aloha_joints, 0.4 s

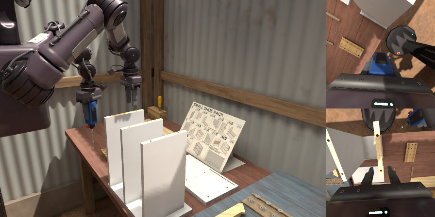R joints 134 6 -125 94 -57 41 -5, 482 -9 403, 0 1 -100, -2 100 1, 41. L joints 122 38 -113 134 -71 16 -61, 337 124 329, 0 0 -100, -91 -42 0, 42. Torso joints 811. Base. Camera 8 -940 711, 54 78 -31, 82 -57 1
[2.132, 0.664, -1.977, 2.345, -1.233, 0.272, -1.072, 0.38, 2.335, 0.110, -2.183, 1.642, -0.998, 0.715, -0.081, 0.37, 0.811, 0.000, 0.000, 0.000]

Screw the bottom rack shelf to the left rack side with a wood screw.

[2.133, 0.665, -1.976, 2.346, -1.234, 0.274, -1.071, 0.29, 2.295, 0.102, -2.191, 1.650, -0.982, 0.672, -0.072, 0.37, 0.811, 0.000, 0.000, 0.000]
